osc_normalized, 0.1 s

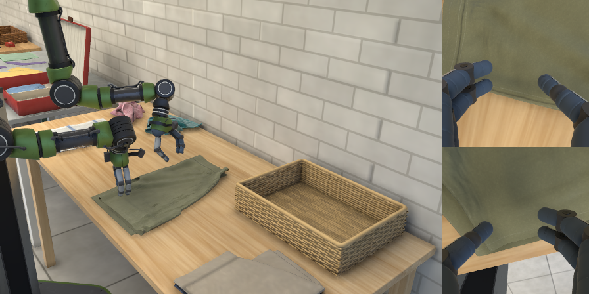R 345 38 64, 0 0 -100, 52 -85 0, 49, tips 0 -34 145, 12 32 146, -12 32 146. L 473 263 91, 34 -4 -94, -58 -80 -18, 50, tips 0 34 145, 12 -33 147, -12 -33 147. Base. Camera 783 -1193 777, -8 91 -41, 100 10 2

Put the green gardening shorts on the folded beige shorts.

[0.004, -0.004, 0.002, 0.003, 0.000, -0.035, 0.22, 0.000, 0.000, 0.000, 0.000, 0.000, 0.000, 0.000, 0.000, 0.000, 0.002, -0.002, 0.005, 0.039, -0.036, -0.103, 0.21, 0.000, 0.000, 0.000, 0.000, 0.000, 0.000, 0.000, 0.000, 0.000, 0.000, 0.000, 0.000]
